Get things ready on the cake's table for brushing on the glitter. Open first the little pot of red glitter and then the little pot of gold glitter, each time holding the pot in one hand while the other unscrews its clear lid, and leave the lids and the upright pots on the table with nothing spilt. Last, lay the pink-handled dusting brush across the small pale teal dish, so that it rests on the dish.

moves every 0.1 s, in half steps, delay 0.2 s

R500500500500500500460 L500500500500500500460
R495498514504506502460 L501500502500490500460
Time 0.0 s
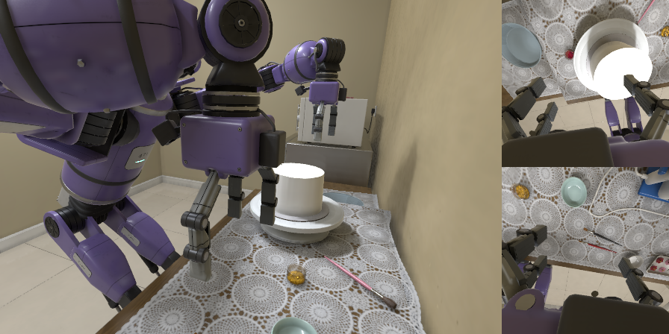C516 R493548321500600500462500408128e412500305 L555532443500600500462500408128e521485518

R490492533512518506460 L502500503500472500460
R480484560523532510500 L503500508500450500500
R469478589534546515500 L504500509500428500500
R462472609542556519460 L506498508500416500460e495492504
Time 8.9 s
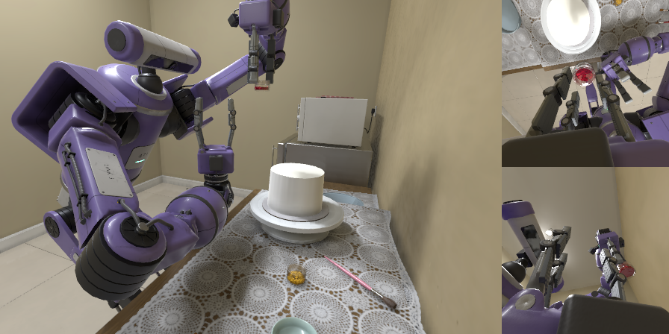C516 R478509408500400500599500513062e454559328 L503488427500600500457500410040e517465501

L436492466501592502500e504494442
L437498467498590501500e505502441
L447508473498588501500e506508445
L456516478501580502500e508514451
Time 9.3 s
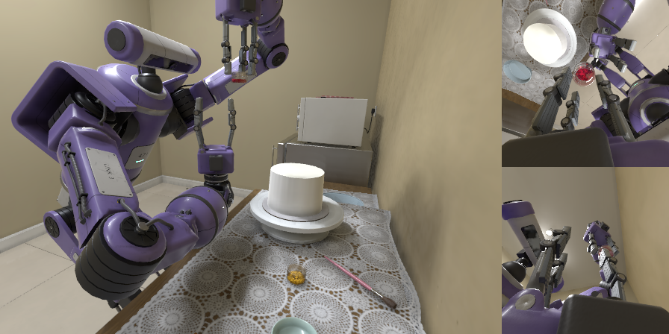C516 R478509408500400500599500513062e454558328 L489484420500600500408501461040e518463488

L471530485501548502500e509516468
L483540491
L493526498
L498508501
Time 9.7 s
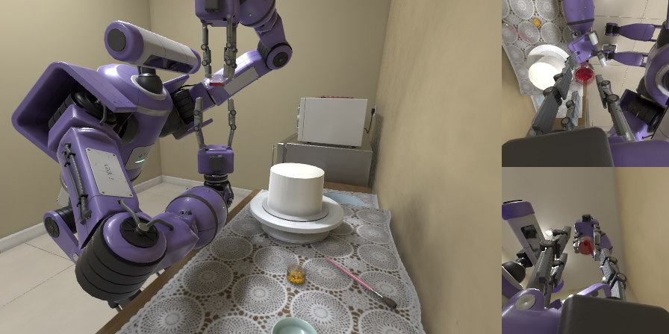C516 R478509408500400500599500513062e454559328 L479488415500600500401500515040e520466477

hold
hold
L500510500
L500520500
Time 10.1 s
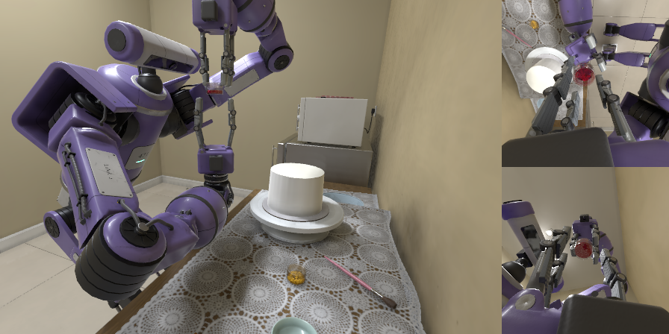C516 R478509408500400500599500513062e454559328 L478492415500600500401500515040e521467477

L500522500
R499500498500500500468 L502520499
L500514500
L500504500
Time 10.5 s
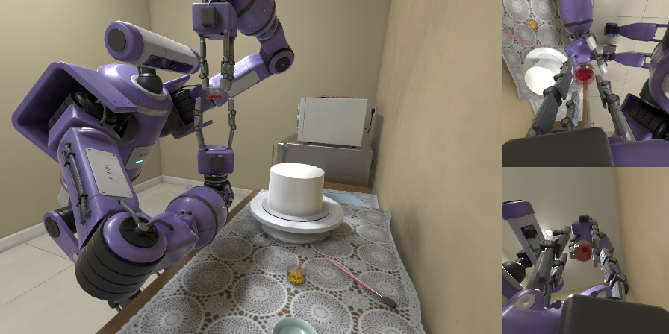C516 R478509408500400500599500513062e454559328 L478495415500600500401500515040e522469477

hold
L500500500500502500500
L500500500
hold
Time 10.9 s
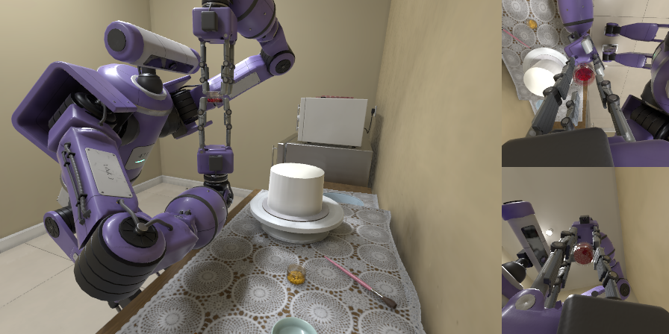C516 R478509408500400500599500513039e454559328 L478497415500600500401500515040e522470477

hold
R500500500500500500490 L500500500500496500500
R500500500500502500500 L498500501500482500500
R500500500500508500500 L496500501500464500500e489480516
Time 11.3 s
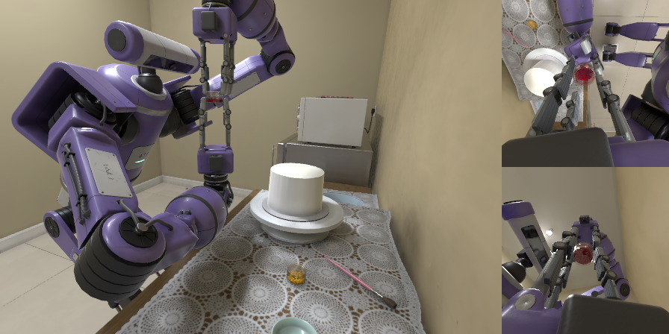C516 R478509408500400500599500513038e454559328 L478497415500600500401500516040e522470477

R500500500500518500500 L494498499499438498500
R500500500500524500500 L492498499499416498500
R497500500500526500500 L490500497500404500500e476462521
R497500500498526501500 L491500494500400500500e473458521
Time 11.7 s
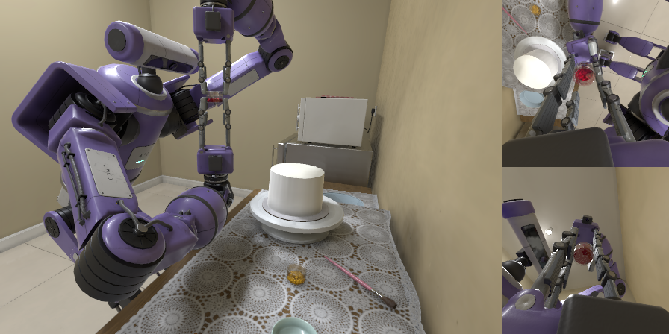C516 R478509408500400500600500509038e454559328 L477497415500600500401500484040e521467480

R496500501498522501500 L492498493500400500500e473462518
R497500502500520500500 L494500492500400500500e481474505
R498500501500520500500 L496500491502402499500e491488492
R497500500499520498500 L496500488502402499500e496496485
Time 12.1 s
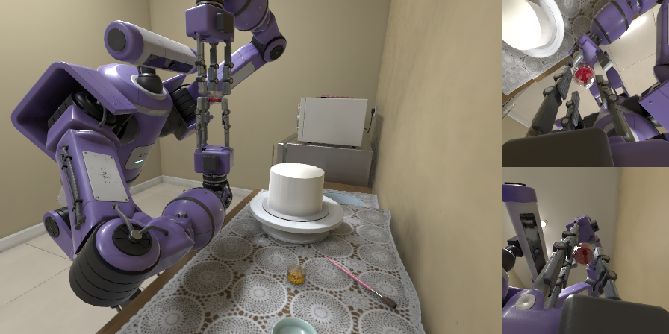C516 R477509408500400500599500490038e452561328 L475497413500600500441499419040e515459484

R496500498498520501500 L499500488500400500500e501502484
R496500501498522501500 L502498489500400500500e499498488
R497500502499522498500 L504500489502402499500e497496490
R497500500499520498500 L506500491502402499500e502502486
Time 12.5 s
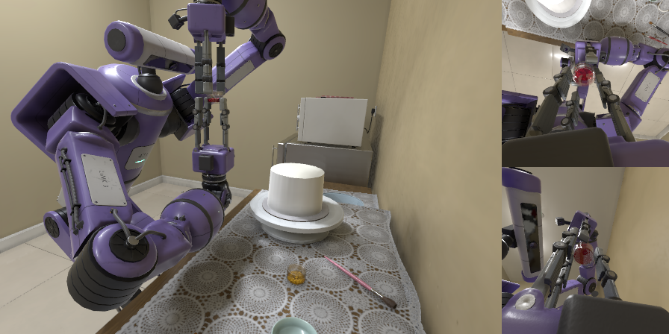C516 R477509408500400500597500474038e451563328 L474497411500600499514499401040e514457482

R497500500497520500500 L508500491500400500500e501502494
R497500500498522501500 L510500493501400502500e500500497
R497500502500522500500 L510498497503402500500e502502496
R497500500499520498500 L510500497503402500500e498498501
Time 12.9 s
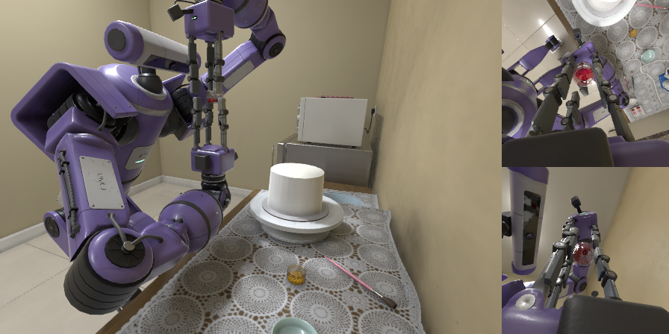C516 R476509408500400500591500458038e449565329 L475497408500600499579500439040e514457481

R497502500499520498500 L512500499500400500500e500500503
R497500500499522498500 L511498502500400500500e501500504
R498500501499522498500 L511500504501402502500e500500507
R498500501500520500500 L510500507501402502500e502504506
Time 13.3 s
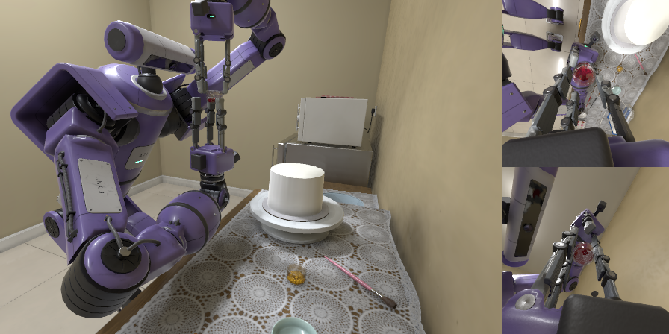C516 R476509409500400500583500444038e447567329 L478496408500600499599500511040e514457481

R498500501500520500500 L509500508501402502500e499500508
R498500501502522499500 L509500508501400502500e500500510
R498500501502522499500 L506500511502400499500e505506506
R498500501500522500500 L503500510500402500500e502502509
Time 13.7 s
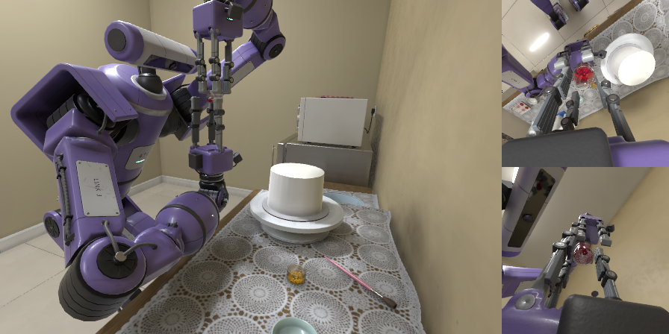C516 R475509409501400500572500431038e446569329 L480496409500600499564501577040e514457483

R500500500500522500500 L503500510500402500500e501502512
R500500503500520500500 L498498511500400500500e498498511
R500500503500520500500 L496500511500400500500e497498510
R500500503500520500500 L494500509500404500500e489488516
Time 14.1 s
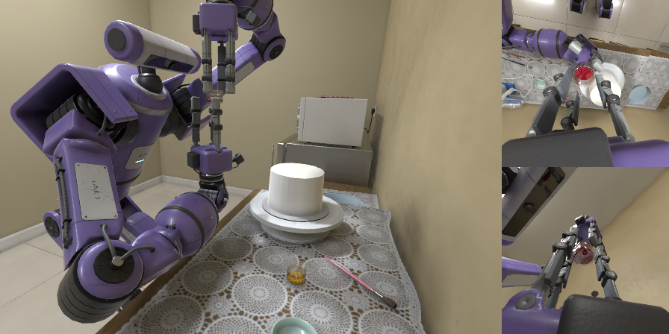C516 R475509409500400500560500420038e444571330 L481496411500600500492500600040e514458485

R500500503501516502500 L496500508500422500500e483482518
R498498501500512500500 L496498505500446500500e485484514
L497496502500472500500
R500500500500502500500 L499492498
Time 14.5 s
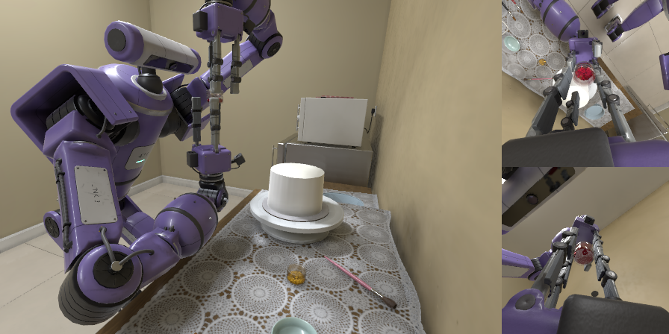C516 R475509410500400500548500412038e443574332 L480496414500600500433500574040e512455489

L500490500500502500500
L500490500
L500492500
hold
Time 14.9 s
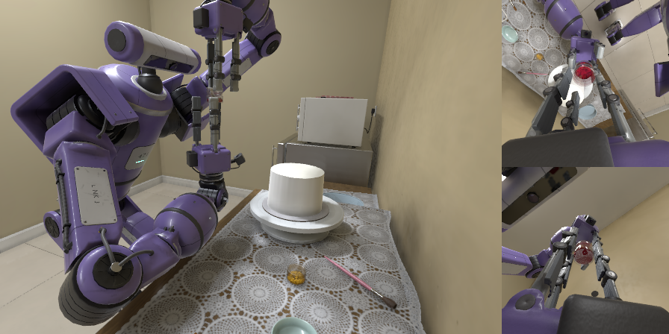C516 R475509410500400500546500411038e443574332 L480495414500600500428500569040e511454489

hold
hold
L507480502500502500500
L518460507
L552466518
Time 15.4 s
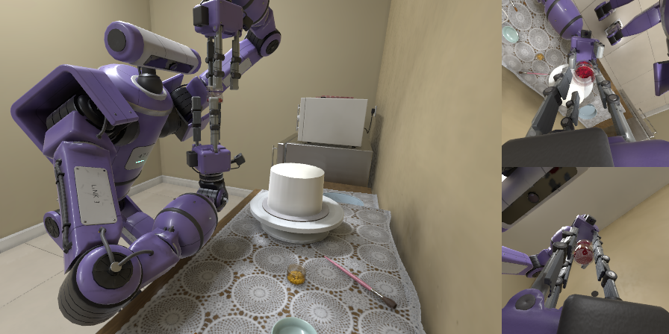C516 R475509410500400500546500411038e443574332 L480494414500600500428500569040e511454489

L590484532
L610502539501500502500
L614514541
L611528541e516538548
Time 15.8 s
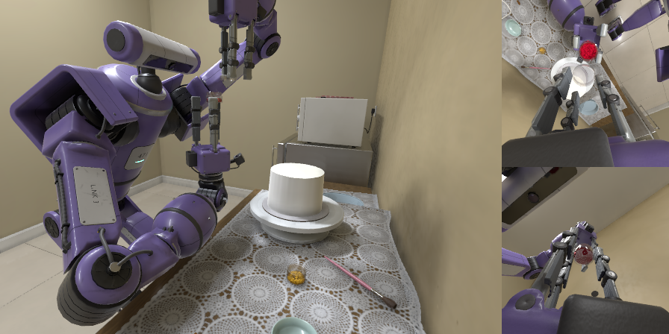C516 R474509410500400500546500411038e443574332 L491487418500600500429500570040e512456494

L607542539e515540546
L603554537e516544541
L599566535e513544540
L597570535
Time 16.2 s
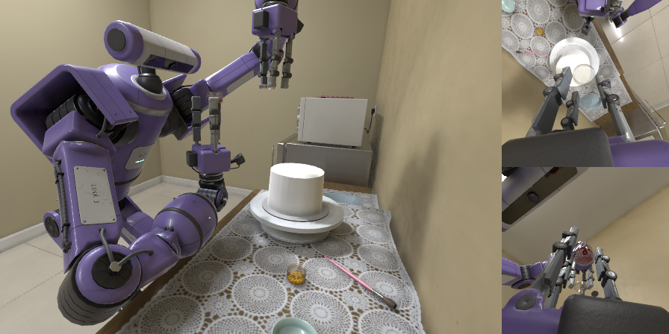C516 R474509410500400500546500411038e443574332 L516493427499600500429499570040e516465504

L594572534
L594574534499500498500
L594574534
L595572533
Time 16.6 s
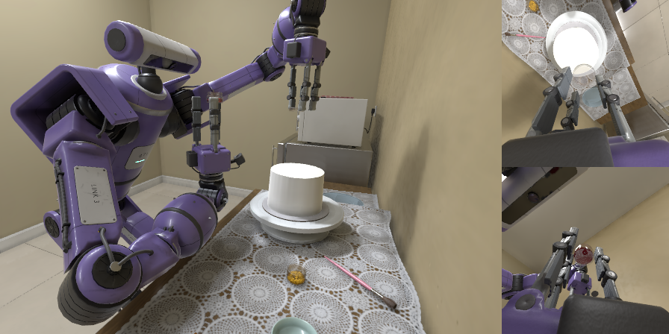C516 R474509410500400500546500411038e443574332 L538508435499600500429499570040e519475512

L595572533
L594574534
L593578533e510528500
L586584530
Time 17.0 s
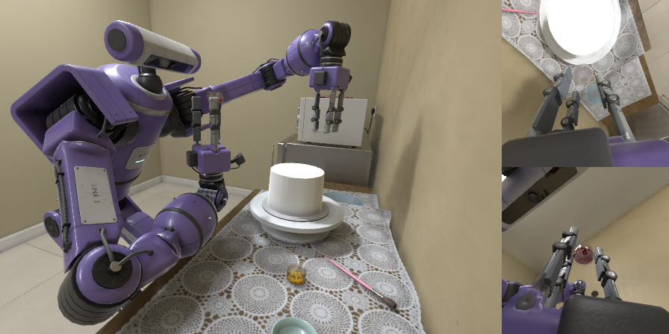C516 R475509410500400500546500411038e443574332 L559524443498600500429499570040e522484515

L578590526
L566602520
L552612516
L532618509
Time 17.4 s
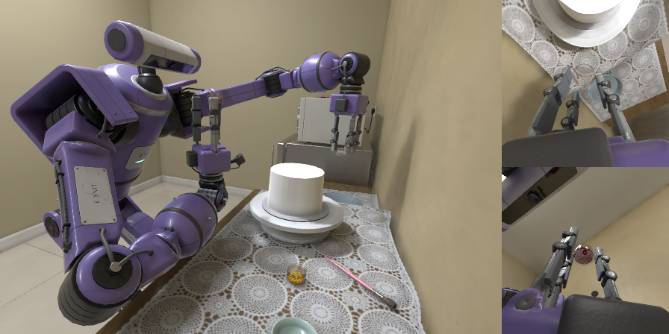C516 R475509410500400500546500411038e443574332 L578543450498600500428499570040e525491514

L513620500e509540498
L498620494e506536498
L491616492
L490596493
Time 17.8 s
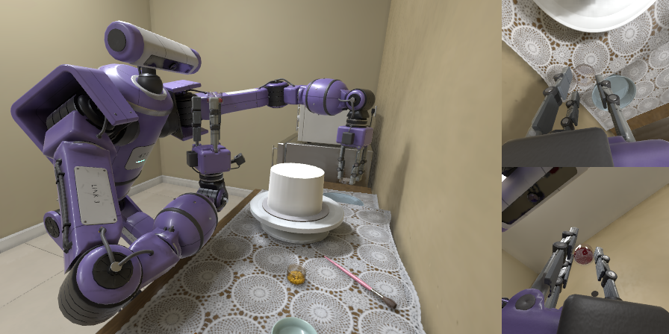C516 R475509410500400500546500411038e443574332 L586568452499600500428499570040e528501513

L491572494
L496548495
L499532498500500500522
L500516500
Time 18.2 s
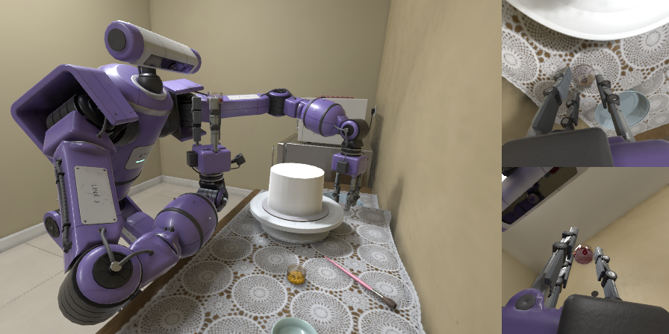C516 R475509410500400500546500411038e443574332 L584590451499600500429500570040e529509512

hold
hold
hold
hold
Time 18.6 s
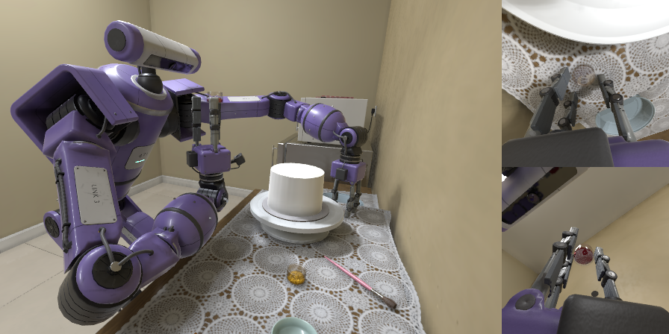C516 R475509410500400500546500411038e443574332 L584594451499600500429499570055e529511511

hold
hold
L504478502
L509452506
L514420509
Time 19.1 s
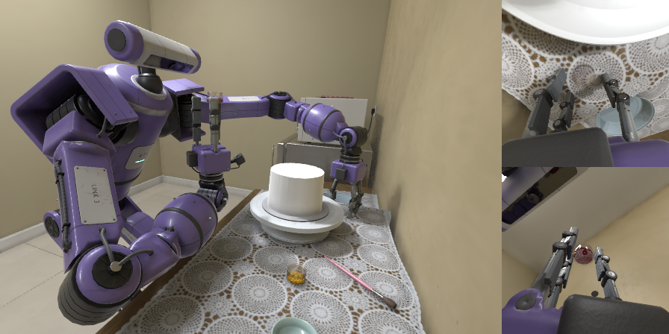C516 R475509410500400500546500411038e443574332 L584594451499600500429499570062e529511511

L517398509
L513384508500502500500
L502380503e492450499
L485380497500502500500
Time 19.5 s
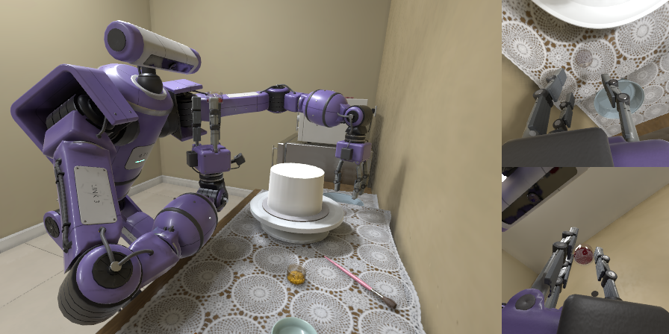C516 R475509410500400500546500411038e443574332 L587574453500600500429500570062e528505512

L468384491502502499500
L451392482500506500500
L436402476501508502500
L421414469501508502500
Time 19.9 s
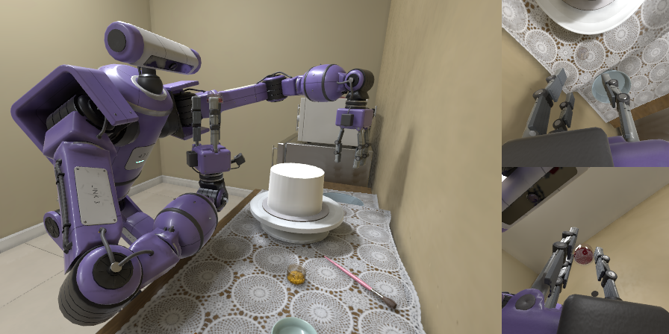C516 R475509410500400500546500411038e443574332 L583548452501600499430501572062e526494514

L411424465501508502500
L405428464501508502500e487464502
L403432461500508503500e488462497
L403434461500508503500
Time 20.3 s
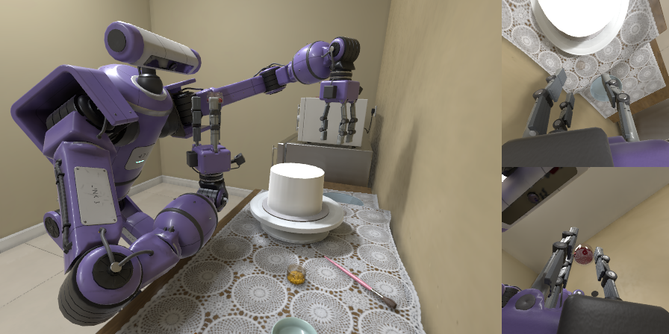C516 R475509410500400500546500411038e443574332 L565529445501600500435501576062e523487516

L403434461501510502500
L404432460501508502500
R500500500 L403434461500508503500
L403434461500508503500
